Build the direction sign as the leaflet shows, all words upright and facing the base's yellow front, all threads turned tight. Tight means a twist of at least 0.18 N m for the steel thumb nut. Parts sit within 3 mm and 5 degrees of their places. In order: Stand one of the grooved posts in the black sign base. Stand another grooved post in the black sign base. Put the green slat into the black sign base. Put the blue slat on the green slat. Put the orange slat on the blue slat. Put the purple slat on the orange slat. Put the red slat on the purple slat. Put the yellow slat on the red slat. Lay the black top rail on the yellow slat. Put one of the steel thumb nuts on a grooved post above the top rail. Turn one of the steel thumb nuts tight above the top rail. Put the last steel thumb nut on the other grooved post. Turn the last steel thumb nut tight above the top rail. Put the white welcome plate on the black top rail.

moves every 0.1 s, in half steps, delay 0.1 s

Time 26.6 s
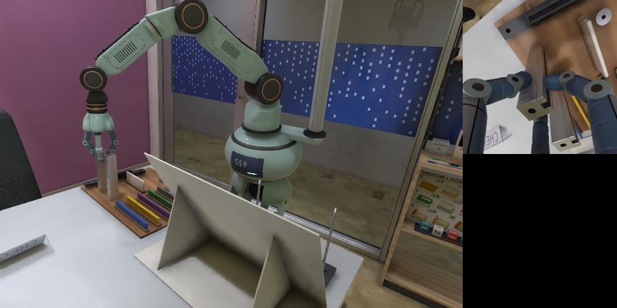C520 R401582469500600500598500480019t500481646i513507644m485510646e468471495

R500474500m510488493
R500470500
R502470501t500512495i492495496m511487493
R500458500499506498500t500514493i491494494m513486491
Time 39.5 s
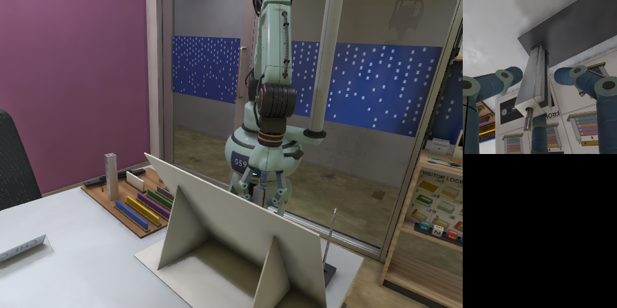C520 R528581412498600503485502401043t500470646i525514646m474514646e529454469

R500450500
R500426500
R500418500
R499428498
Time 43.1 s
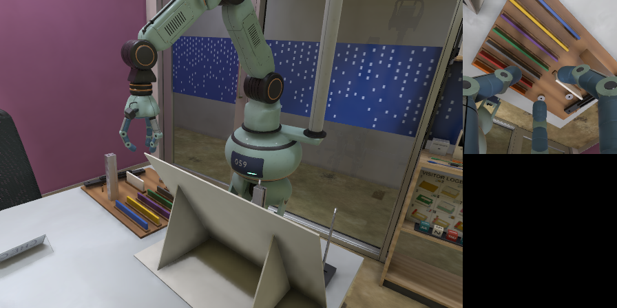C520 R440563447501600501419501559046t500469646i526515647m473515647e495450491

R444508522499538502500
R444508522501538502500
R446508521501536502500
R444510522501538502500
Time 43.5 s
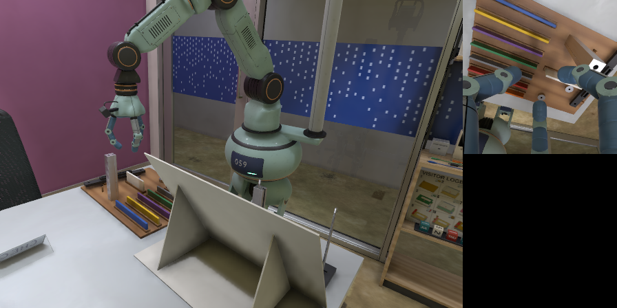C520 R428565452501600500439500579046t500469646i526515647m473515647e488454491

R444510522501538502500
R448508521501536502500
R453506517501530502500
R466506514500522500500
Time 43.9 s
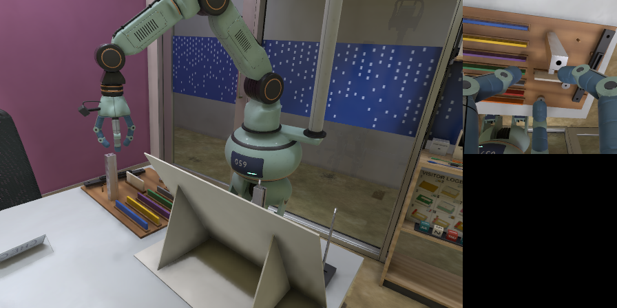C520 R417566457500600500461500592046t500469646i526515647m473515647e481458492

R479504508500514500500
hold
R496498501501502502500
R500500500
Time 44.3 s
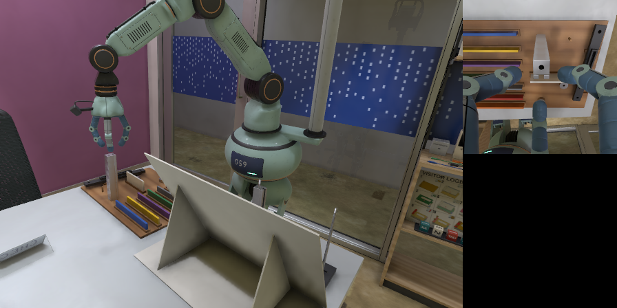C520 R414567458500600500468500595046t500469646i526515647m473515647e480460492

hold
hold
hold
R501520502
R499540502500498500500
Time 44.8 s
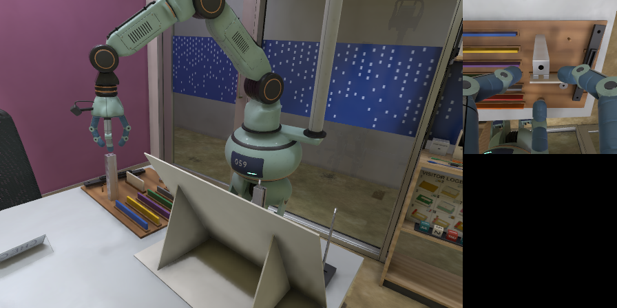C520 R414567458500600500468500595046t500469646i526515647m473515647e479460492

R499550502
R501548502
R501544502498498501500
R501538502
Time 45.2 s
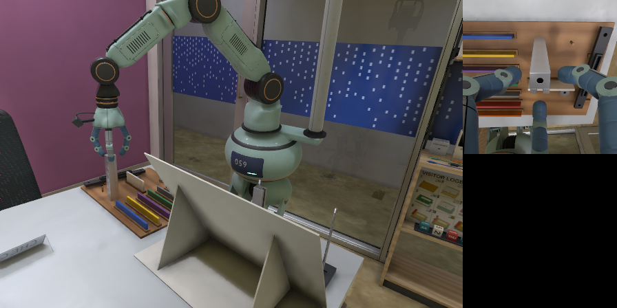C520 R414578458500600500467500594046t500469646i526515647m473515647e476465490

R501522502500500500500
hold
hold
Rt500505500i495497500m506497500
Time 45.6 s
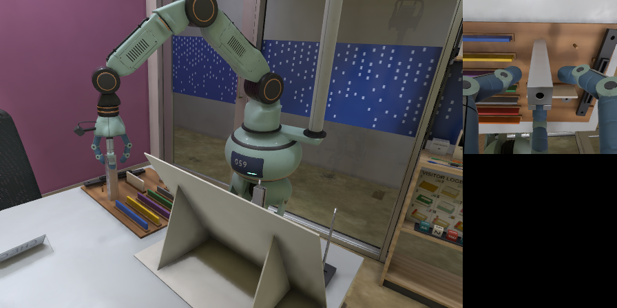C520 R414582458500600500466500594046t500469646i526515647m473515647e475466490

Rt500511500i489494500m511494500
Rt500511500i490494500m510494499
Rt500502499i496497498m505497498
Rt500508497i489494495m511493495
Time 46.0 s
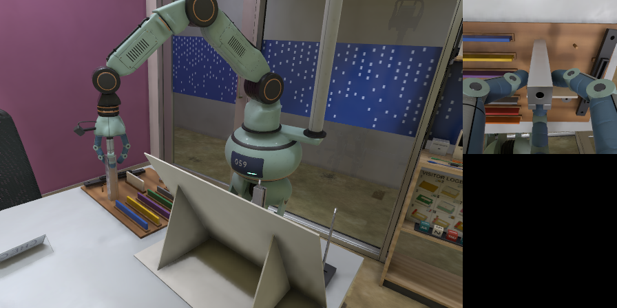C520 R414582458500600500466500594025t500478646i518510647m483510646e475466490

Rt500514494i483490491m517490491
Rt500517493i480488489m519489489
Rt500513494i485488491m512494493
Rt500510496i489489493m508497496
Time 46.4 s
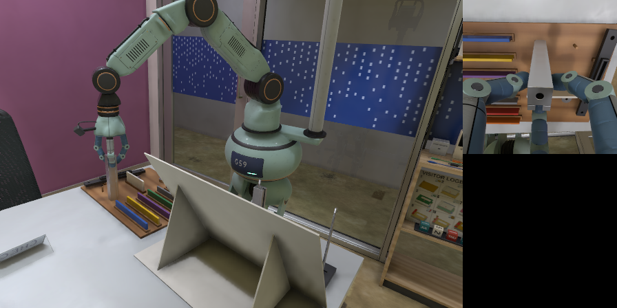C520 R414582458500600500466500594016t500481645i514510645m489505643e475466490

R500500500
hold
Ri489489493
hold
R500498500
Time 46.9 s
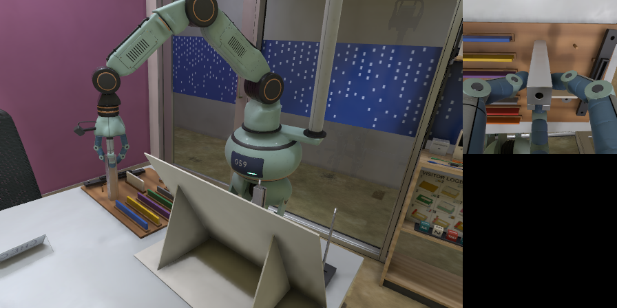C520 R414582458500600500466500594017t500481646i514510645m489506644e475466490

R500488500
R500476500i489488493
R500470500
R504470499
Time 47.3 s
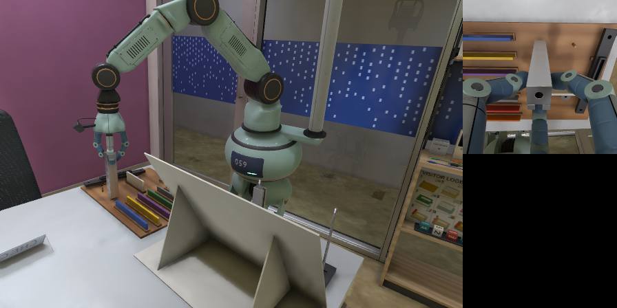C520 R414578458500600500466500594017t500480646i515509646m489506644e476464491

R518470489500494500500t500513494i487487491m509496495
R536468480500486500500t500514493i485486490m511495494
R555458468500480500500t500516492i483484488m513494493
R572448461500476500500
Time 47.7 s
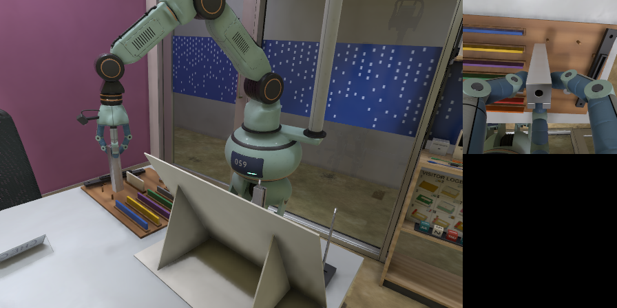C520 R421570454499600500458500591016t500481646i515509646m491505643e483458491

R579442457499472498500m511495493
R581442455501472498500
R583442454501472498500
R581442455499470498500
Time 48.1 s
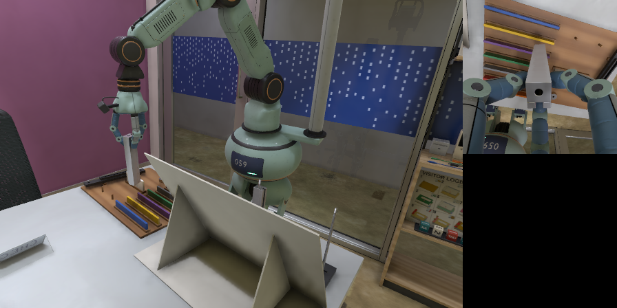C520 R439558444500600500440499580016t500481646i516509646m491505643e496449491

R583440454499470498500
R583444454500472500500
R584448452500472500500m510495495
R584450452499470498500
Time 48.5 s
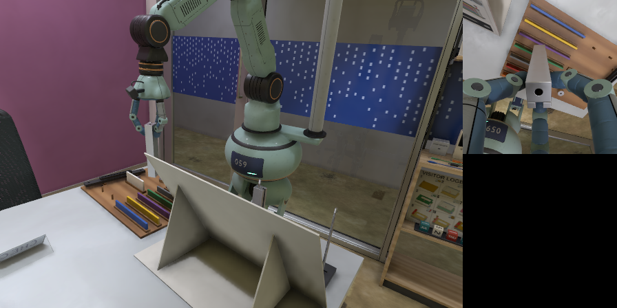C520 R457546434499600500424499565016t500481646i516509646m491505643e507443493

R588454450499470498500t501516492i483484488
R588460450499472498500
R590464450499470498500
R591466447499470498500
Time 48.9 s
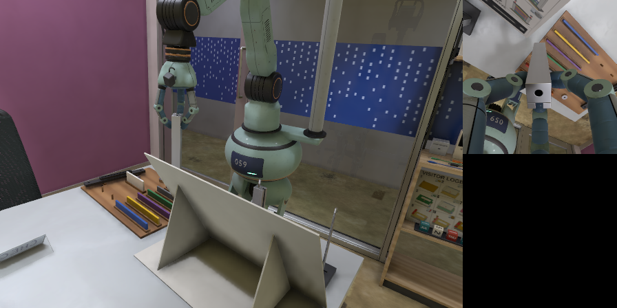C520 R476537424499600500411499546016t500480646i516508646m491505643e515441493

R591470447499470498500
R593476447501470498500t501517491i482483487m509495494
R595480446499470498500
R593486447499470498500
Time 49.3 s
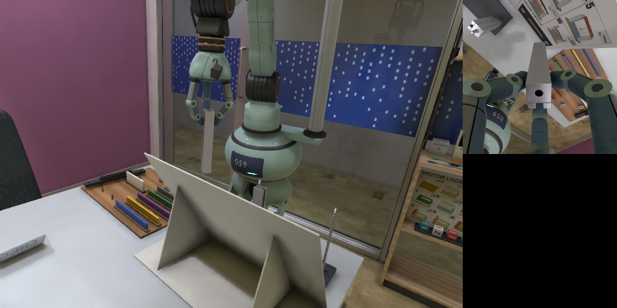C520 R496531412499600500403499525016t500481646i516508646m491505643e521441490

R595488446499470498500t501516492i483484488m508495495
R597492446499472498500
R597496446499472498500
R597498446499472498500t501517492i482483487m508496496
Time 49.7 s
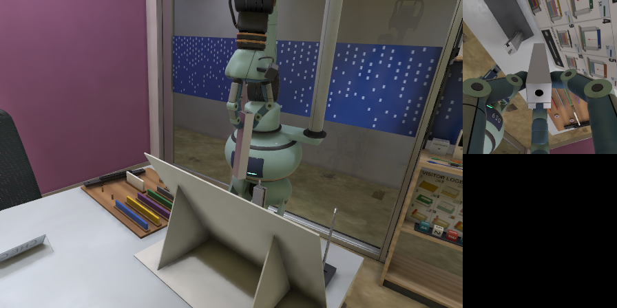C520 R517529400500600501400500503016t500481646i516508646m491505643e526444483

R595500446499472498500
R595500446498470499500
R596500448498470499500t501517491i483483487
R596500448500472500500
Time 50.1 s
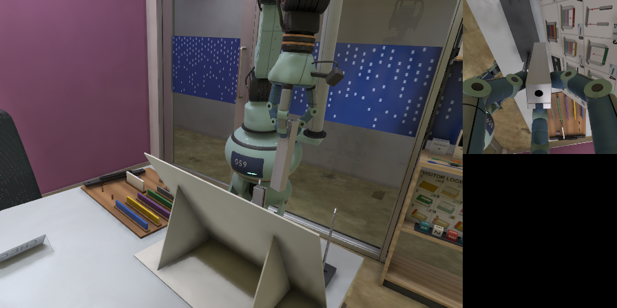C520 R538529388500600500402500481016t500481646i516508646m491506644e534450473

R588500450500474500500
R579500455499476498500t501516492m507496496
R559500467499482498500
R538500479499490498500
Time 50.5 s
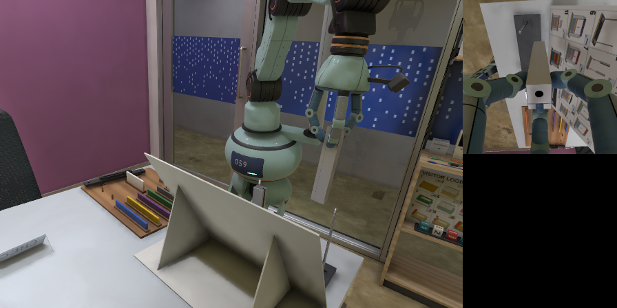C520 R555529379500600501407500464016t500481646i516508646m490506644e541458464

R518500491
R506500498498498501500t501516491
Rt501516491m506496496
Rt501517491
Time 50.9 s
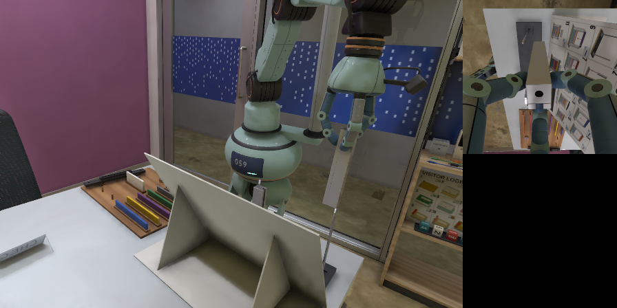C520 R557529378500600500407500462016t500481645i516508646m490506644e543459463

R501500502499500498500t501516492
R507504517499502496500t501516492m506496497
R515510531497502497500t501516492
R521510538497502497500t501516492
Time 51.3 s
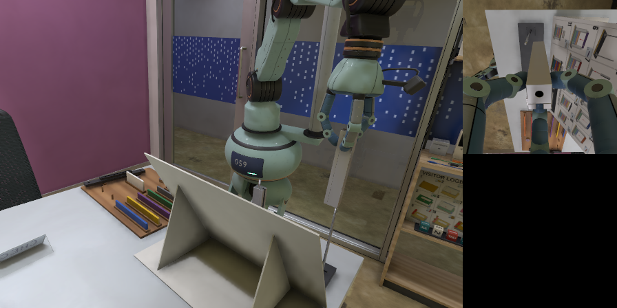C520 R559531381501600499407501463016t500481645i516508646m490506644e542456466

R518512534497502497500t501516492
R510514520t501516492
R505514509t501516492
R502510501t501516492
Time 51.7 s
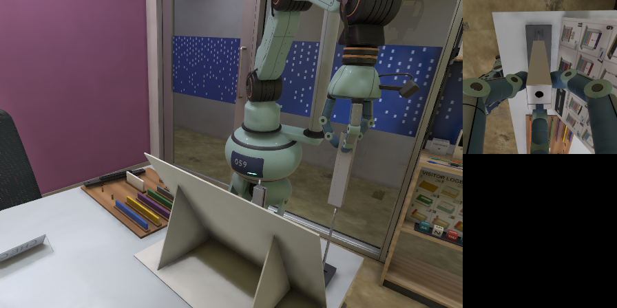C520 R562534386503600497407502464016t500481645i516508646m490506644e542453470

Rt501516492
Rt501516492m505496497
Rt501516492i483482487
Rt501516492
R498500501t501516493
R496500501t501516493
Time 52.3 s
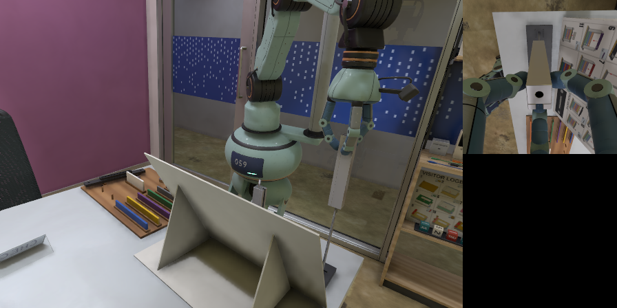C520 R562534386503600498407502464016t500481645i516508646m490505644e542453470

Rt501517492i483482486
Rt501518491i482482486m505497497
Rt501517491i483482486
Rt501516492i484482487
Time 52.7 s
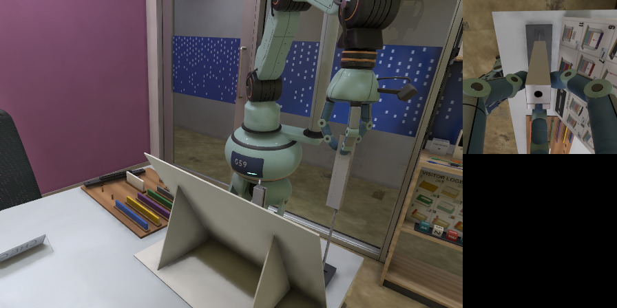C520 R561534386503600498407502464016t500480646i515508645m490505644e542453470

Rt501516492
R501500502t501516492
R503500503t501517492
Rt501517492
Rt501516492
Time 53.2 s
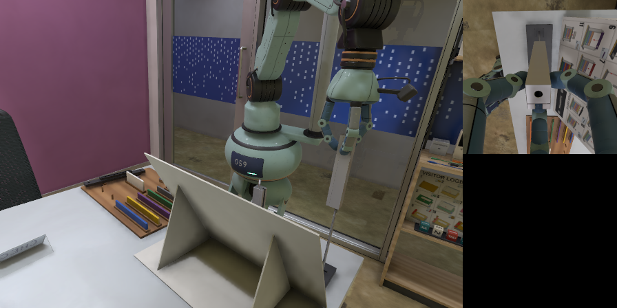C520 R562534386503600498407502464016t500480646i515508645m490505644e542452470

Rt501516492
Rt501517492
Rt501517492
R500500500t501517492
R501502498t501516492
R501504498t501517492
R500506500t501517492
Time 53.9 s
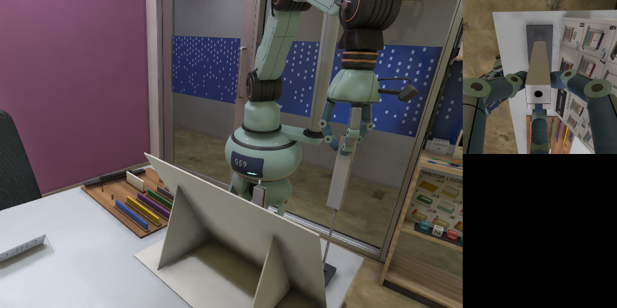C520 R562535386503600498407502464016t500480646i515508645m490505644e542453470

R501506502t501517492
R501506502t501517492m505497498
R500504500t501517492
Rt501517492
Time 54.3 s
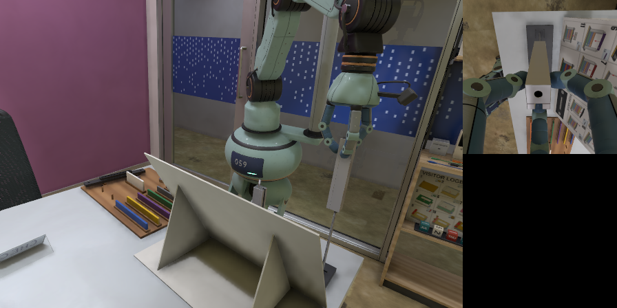C520 R562536386503600498407502464017t500480646i515508645m490505644e542453470

Rt501517491m505497497
Rt501517491
Rt501517491
R500502500t501516492
R502506499t501516492
R501508498t501516492
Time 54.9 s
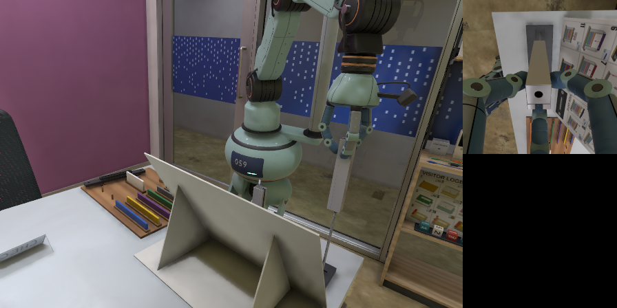C520 R562537386503600498407502464016t500480646i515508645m490505644e542453469

R499508498t501516492
R500508500t501516492
R501506502t501516492
R500504500t501516492
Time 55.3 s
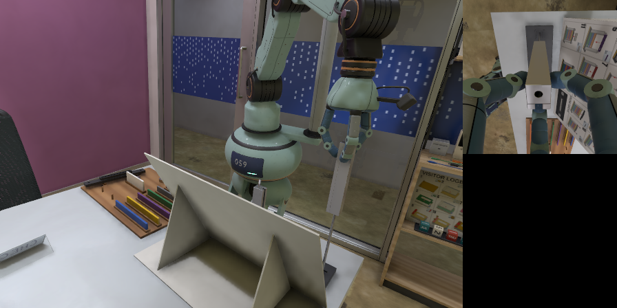C520 R562538386503600498407502464016t500480646i515508645m490505644e543453469

Rt501516492
Rt501516492
Rt501516492
Rt501516492
R504500501t501516492
R508498500t501516492
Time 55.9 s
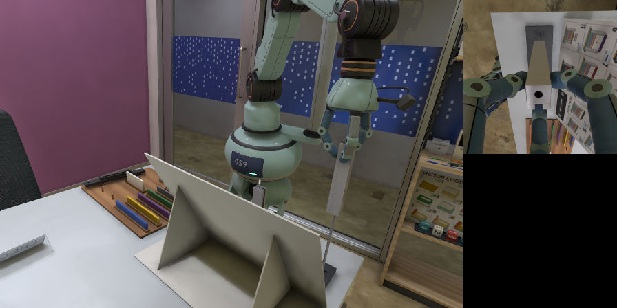C520 R562538386503600497407502464016t500480646i515508645m490505644e543454469

R510500499t501516492
R506500500t501516492
R496500501t501516492
R487500499t501517492
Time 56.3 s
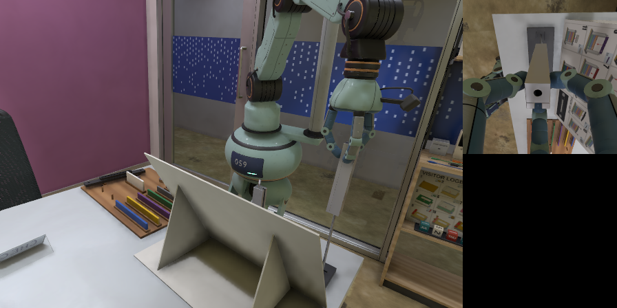C520 R564538386503600498407502464016t500480646i515508645m490505644e543454469

R484500500t501516492
R484500500t501516492
Rt501516492
Rt501516492
